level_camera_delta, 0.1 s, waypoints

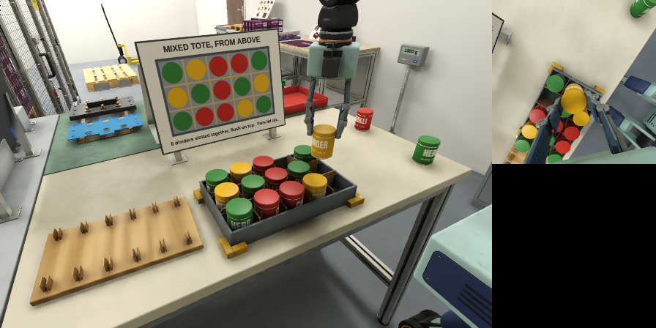R 177 272 589, 1 100 0, 94 -1 -34, 52. Base. Camera 436, -2 53 85, 100 4 0

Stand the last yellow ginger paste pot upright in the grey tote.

R494500494500499502492 B500500500
